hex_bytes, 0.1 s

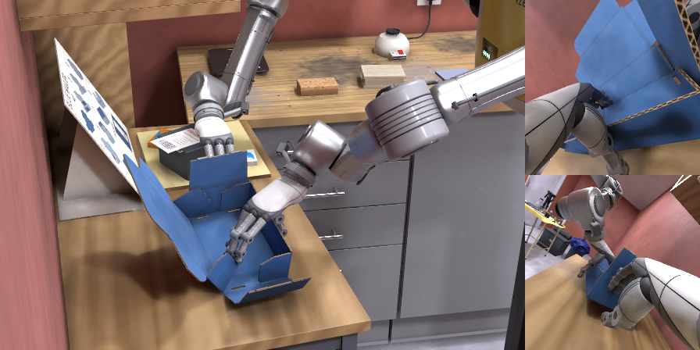R -82 822 1491, 9 88 -47, 15 -48 -86, 44, tips 14 21 134, 25 82 135, 7 81 135, -11 81 132. L -20 873 1333, -19 98 -9, 69 20 70, 104, tips 9 13 131, 25 -115 134, 6 -121 131, -11 -123 126. Base. Camera 911, 0 47 88, 100 1 0

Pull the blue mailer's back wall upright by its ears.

7F780880B8038087EC8E38008008008008008008008008008008008008008008008008008000007FC8447DA8017B77DB80C7F07FB800800800800800800
